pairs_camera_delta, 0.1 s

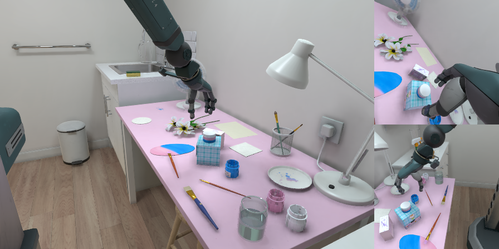R 47 -43 849, 0 93 37, 72 -26 65, 64, tips 15 7 125, 21 86 125, 4 87 126. Camera 470, 1 -93 -36

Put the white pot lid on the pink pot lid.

done
